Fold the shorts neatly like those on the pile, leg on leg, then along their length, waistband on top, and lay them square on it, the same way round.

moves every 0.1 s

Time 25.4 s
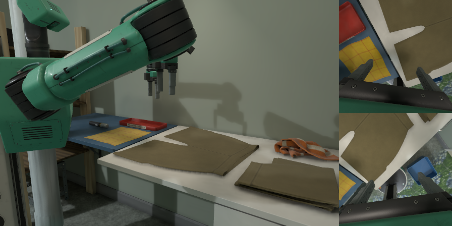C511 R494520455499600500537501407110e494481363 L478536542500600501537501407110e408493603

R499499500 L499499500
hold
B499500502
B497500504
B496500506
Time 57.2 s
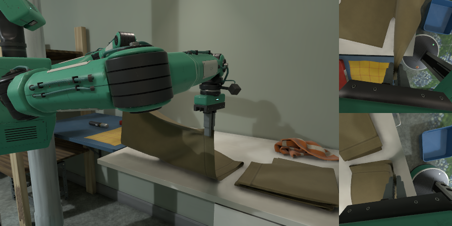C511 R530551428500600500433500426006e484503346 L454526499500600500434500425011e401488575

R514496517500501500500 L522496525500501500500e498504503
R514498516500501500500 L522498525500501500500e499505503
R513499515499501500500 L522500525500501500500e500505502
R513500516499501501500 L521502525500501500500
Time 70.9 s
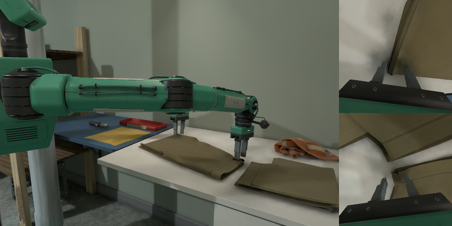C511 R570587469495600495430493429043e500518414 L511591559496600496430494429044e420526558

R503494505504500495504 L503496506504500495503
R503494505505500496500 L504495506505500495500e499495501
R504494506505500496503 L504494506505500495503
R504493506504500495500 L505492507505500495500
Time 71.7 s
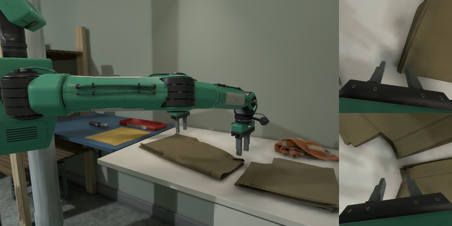C511 R573583472505600505430507429050e501516408 L515588564507599507430510430050e418522562

hold
R498496499500497500500 L498494501
R497493497500494500500 L497489501499500499500
R496492496500493500500 L496486501
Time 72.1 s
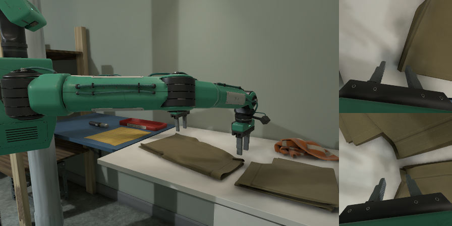C511 R573582472505600505434507425050e501515407 L515585564508599507430510430050e417521563

R495492497500492500500 L496486502
R495492497500491500500 L497485502
R495492496500491500500 L496484502499500499500
R495492495500491500500 L495484502
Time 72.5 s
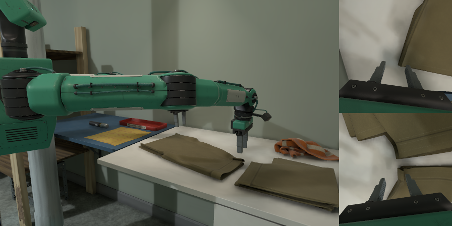C511 R572579470504600506445507417050e501514403 L514579565508599506430510429050e415518565

R494492495500490500500 L495483503499500499500
R494492495500489500500 L495482503
R494493494500489500500 L495481503499500499500e498489502
R494494494500489500500 L495481503
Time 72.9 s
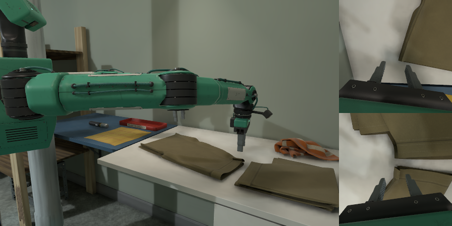C511 R570577468503600507459507409050e501513399 L513571566510599505430510429050e413514568

R493495494500488500500 L494479505499500499500
R492497493500487500500e501498496 L494480504499500499500
R492498493500485500500 L494479504
R491499492501484501500 L493478505499500499500
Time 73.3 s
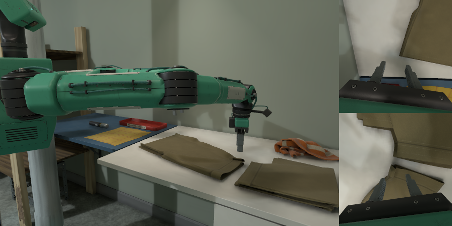C511 R567576465502600507480508402050e501511394 L511562568511599504430510429050e411510571

R489500490502483501500 L493478505499500498500
R488499490502483500500 L493479505499500498500
R488499489502483500500 L492478505498500499500
R487500489501482501500 L492478505498500499500
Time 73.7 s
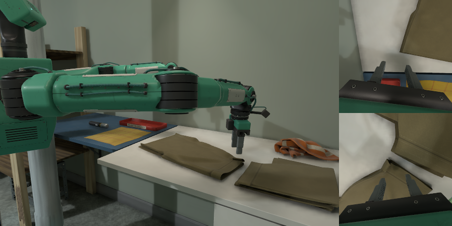C511 R562576460499599510506510401050e500512386 L508553570513599501430510429050e407506574

R487501488501482501500 L492478506499500498500
R488501489502483501500e498500488 L492478507499500498500e495490504
R488501490502482501500 L491477506498500499500e494490503
R489500491501482500500 L490478507498500499500e496490503
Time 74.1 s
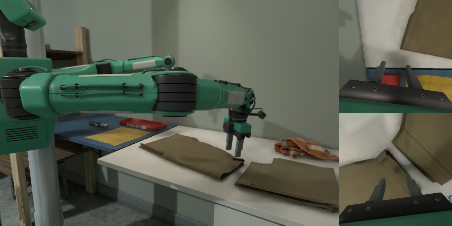C511 R557577455495599512533513406050e499512379 L505544573515599499431510429050e404501577

R490501491501483500500 L491479507498500498500e495493504
R492501494502483501500 L491479507
R494502495502484501500 L490479507499500499500
R496502497501486500500 L490479506499500499500
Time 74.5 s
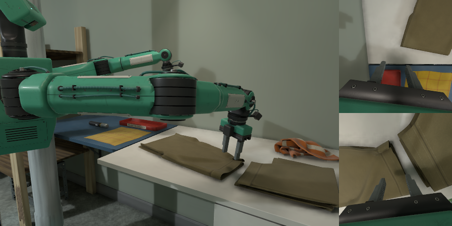C511 R555578452491599513555515418050e498514375 L502535576517599498431510428050e400498580

R497502499501489500500 L491479506498500498500
R497504500501492501500 L490481507
R498505500500495501500 L490482508499500499500
R499506500500496500500 L491482507499500499500
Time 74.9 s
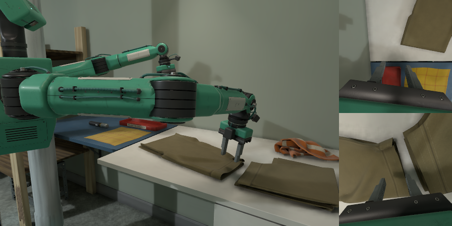C511 R554581452489599512564517425050e498515376 L499526579519598495431510428050e396495582

R499506500501497500500 L491482507499500499500
R499507500501497501500 L491483506499500499500
R499508500501497501500 L491485505499500498500
R498508500501497500500 L491485506e494493502
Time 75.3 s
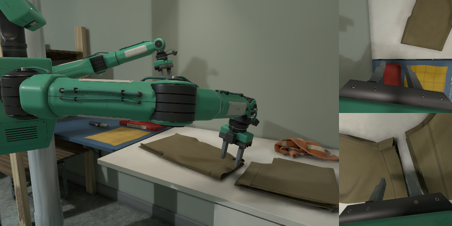C511 R555585452487598513567519428050e498518377 L495520582521598494431510428050e393493584

R499507500500497500500 L491486506499500499500
R499507500500497500500 L492486505
R499507501500498500500 L493489504499500499500
L495493503
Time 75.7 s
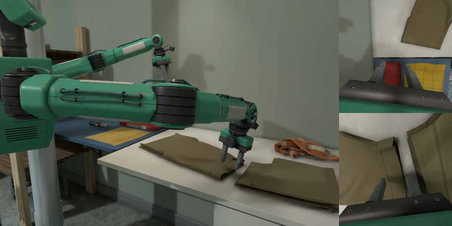C511 R555588452487598513569519431050e498519377 L493515584522597493432510428050e391490585

L497497501
hold
hold
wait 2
R499501500
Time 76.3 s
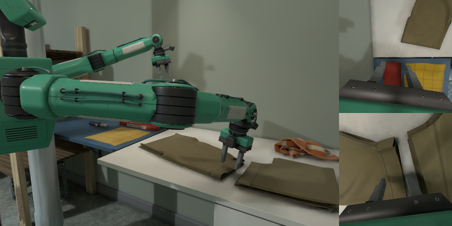C511 R555588452487598513569519431050e499519377 L493514584522597493432510428050e390490585

R499503499
R499504499
R499504500
R499505500
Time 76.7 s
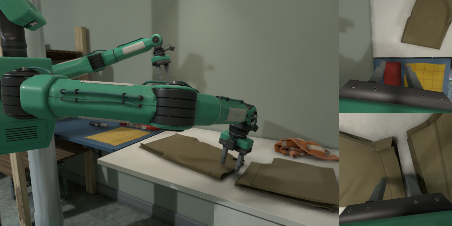C511 R555590452487598513570519431050e499520378 L493514584522597493432510428050e390490585

R499505500
R499504499
R499503499
hold
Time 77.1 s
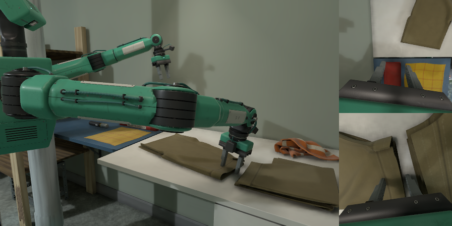C511 R555592452487598513570519431050e499521378 L492514584522597493432510428050e390490585

hold
hold
R498502500499500500496
R498502501499500499492
R497502502499499499500 L499499500
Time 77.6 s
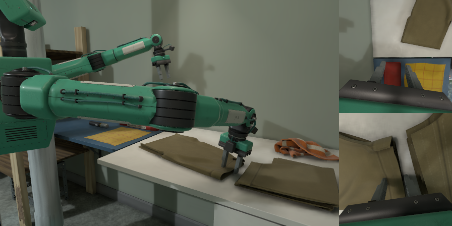C511 R555592452488599512570517430042e499521378 L493514584522597493432510428050e390490585

R496502502499499499495
R496502503500500500500
R496501503501500501494
R496501503502500502500
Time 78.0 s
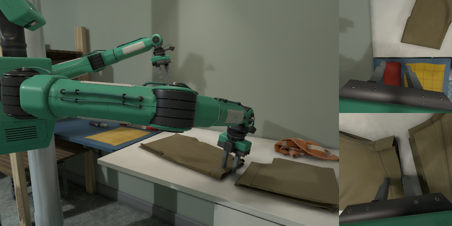C511 R554593453488599512570517430033e499521378 L493514584522597493432510428050e390490585

R497501502502500502497
R496501503502499502500
R496501503502499502494
R495502503502500503500
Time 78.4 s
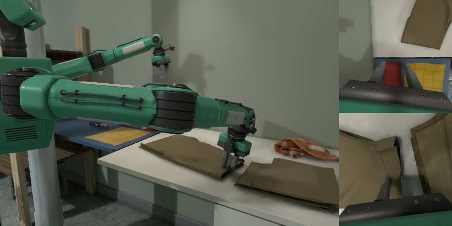C511 R554593453486598514569520431026e498522378 L493514584522597493432510428050e390490585

R496501503502500503496
R496502503503500503500
R496502503503500503493e502501506
R496502503e501501505
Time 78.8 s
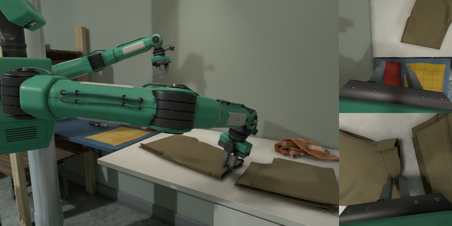C511 R553593454483597518568525431017e499522378 L493514584522597493432510428050e390490585

R496502503502499502495e501504505
R495502503503499503500
R496502503503500503495
R496503502502500502500
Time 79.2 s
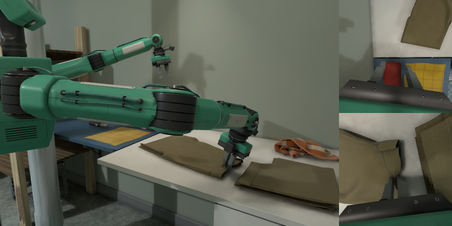C511 R552593455479596521568530433010e498523378 L493514584522597493432510428050e390490585

R497503501501500502497
R497503501
hold
hold
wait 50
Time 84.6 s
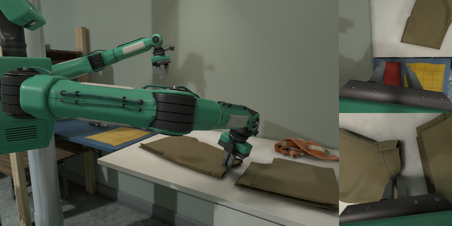C511 R552592455478595522567531433008e498523378 L493514584522597493432510428050e390490585

R496497502
R494491503499500499500
R493486505
R493481506499500499500
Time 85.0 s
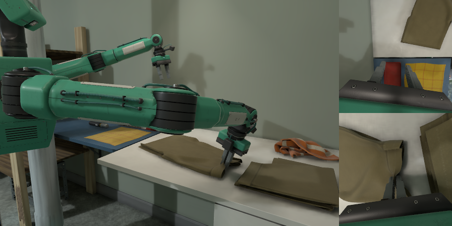C511 R550589457479595521568530433005e498522377 L493515584522597493432510428050e390490585

R492477508499500498500
R490476509498500498500
R487476511498500498500e502487504
R486475513498500498500
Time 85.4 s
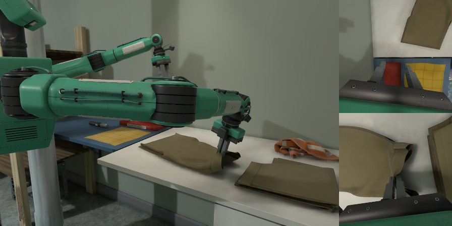C511 R546580461481596519568526432005e498517377 L493514584522597493432510428050e390490585

R484474515498500498500
R482474517498500498500
R481475518498500498500
R482476517498500498500
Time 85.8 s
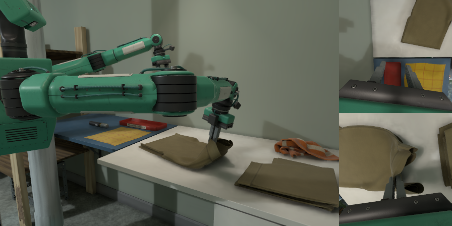C511 R539569468485598516569522431005e499511379 L493514584522597493432510428050e390490585

R483478515497500498500
R484479515498500498500e502488513
R485480515498499498500e501486513
R486482513498500498500
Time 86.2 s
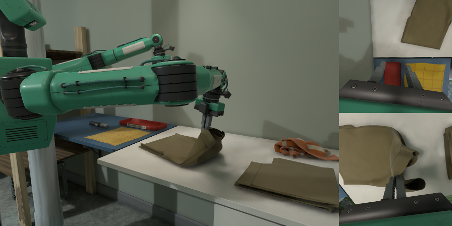C511 R533560474488599512570517431005e499506383 L493514584522597493432510428050e390490585

R487485511498500498500
R489487509
R493491506500500499500
hold
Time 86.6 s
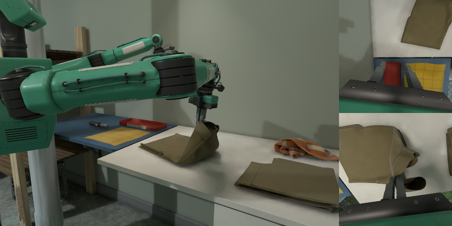C511 R528555478490599510570514430005e499503386 L493514584522597493432510428050e390490585

hold
hold
hold
hold
R499499499
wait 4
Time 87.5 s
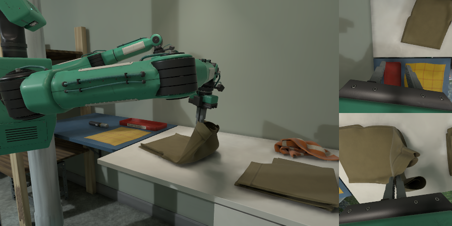C511 R529555478490599510570514430005e499503386 L493514584522597493432510428050e390490585

R493491505499500499500
R488484511498500498500
R485480515498500498500
R483480515498500498500
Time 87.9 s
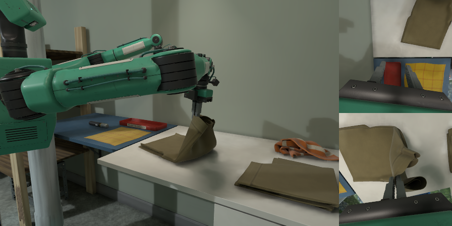C511 R524549483492599508570511430005e499500389 L493514584522597493432510428050e390490585

R482481516497500497500
R481482517497500497500
R481483519497500497500e498485522
R480484519496500496500
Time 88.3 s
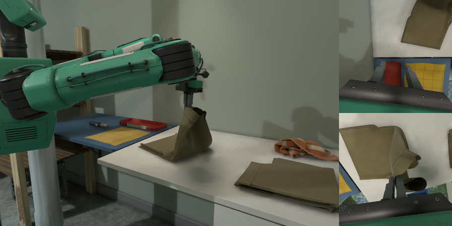C511 R516542491497600503571504430005e499494397 L493514584522597493432510428050e390490585

R478486520496500495500
R478490520496500495500
R478497520496500496500
R479504520496500496500
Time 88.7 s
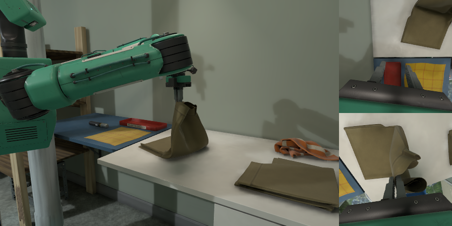C511 R507539500504600496571495429005e498490407 L493514584522597493432510428050e390490585

R479511519496500496500
R479516519496500496500e496499529
R480518518496500495500
R480518518496500495500
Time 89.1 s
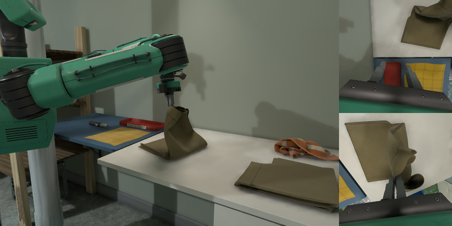C511 R498547508511599489570485430005e496489419 L493514584522597493432510428050e390490585

R480520518496500496500
R481521518496500496500
R481522517496499496500
R482522516497499496500
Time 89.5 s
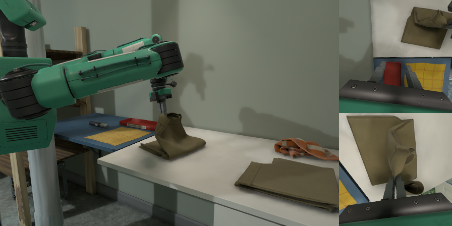C511 R490557517517597483569476432005e493492432 L493515584522597493432510428050e390490585

R482522516497500496500e490508530
R483521515497500496500e489507530
R484517514497500496500
R485516512497500497500
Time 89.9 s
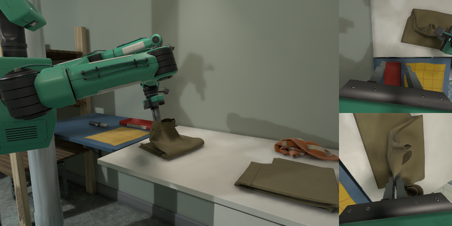C511 R483566523522595478567469433005e489495444 L492514585522597493432510428050e390490585

R486516512497500497500
R487515511498500497500
R488513510498500497500
R489512509498500497500
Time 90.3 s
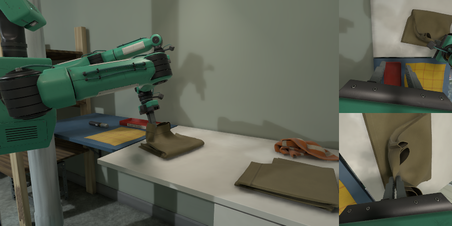C511 R478573529526593474566463434005e484499454 L492514585522597493432510428050e390490585

R490511508498500497500
R491510508498500498500
R492509507498500498500
R493508505498500498500
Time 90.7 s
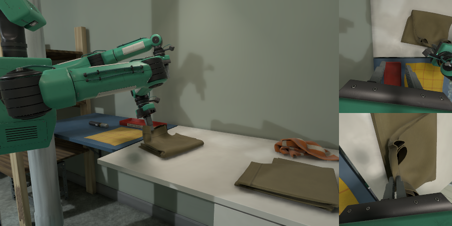C511 R474578532530591471564458436005e480502461 L492514585522597493432510428050e390490585

R495504502
hold
hold
hold
hold
